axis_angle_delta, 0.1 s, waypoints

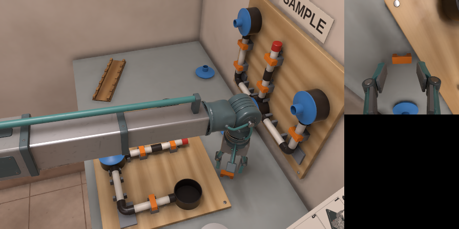R 844 -10 907, 0 0 -100, -87 50 0, 52. Base. Camera 525 -455 1662, 20 66 -72, 96 -28 1

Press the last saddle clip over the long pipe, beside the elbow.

position: -0.1 0.0 -2.2; rotation: 0.39 -0.05 -0.92 0.5; gripper: 5.3
base: 0.0 0.0 0.0
